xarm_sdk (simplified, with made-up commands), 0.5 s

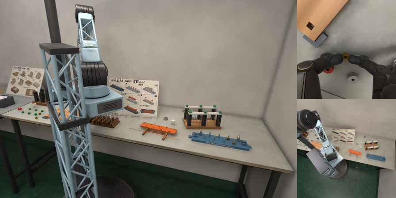R 153 482 11, 0 0 -100, 17 98 0, 10, tips 0 -20 158, 30 124 157, 0 14 160, -30 124 157. Base. Camera -267 -939 653, 56 75 -36, 81 -59 2
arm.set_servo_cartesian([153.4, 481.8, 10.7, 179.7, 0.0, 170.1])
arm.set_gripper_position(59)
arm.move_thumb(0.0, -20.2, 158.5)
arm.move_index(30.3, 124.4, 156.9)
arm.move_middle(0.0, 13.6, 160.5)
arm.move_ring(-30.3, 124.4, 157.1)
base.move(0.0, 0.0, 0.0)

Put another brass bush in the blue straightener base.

arm.set_servo_cartesian([153.4, 482.2, 21.2, 179.8, 0.0, 170.1])
arm.set_gripper_position(0)
arm.move_thumb(0.0, -16.2, 155.5)
arm.move_index(30.3, 115.7, 164.0)
arm.move_middle(0.0, 6.8, 156.4)
arm.move_ring(-30.3, 114.6, 164.4)
base.move(0.1, 0.0, 0.0)
